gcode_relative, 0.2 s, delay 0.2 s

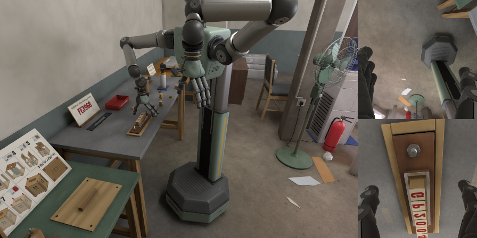R 330 -253 60, 3 3 -100, -63 77 0, 126, tips 0 -72 146, 23 100 131, 0 72 148, -23 101 130. L 418 361 431, 1 0 -100, 0 -100 0, 126, tips 0 76 145, 23 -74 147, 0 -74 147, -23 -74 147. Base. Camera 900 924 757, -52 -69 -50, -80 60 0

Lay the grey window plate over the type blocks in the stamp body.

T1 G91 G1 X2.0 Y-1.6 Z17.9 A0.0 B0.0 C0.0 S117.2
T1 M100 (thumb) 0.0 7.2 -0.2
T1 M100 (middle) 0.0 -7.3 0.0
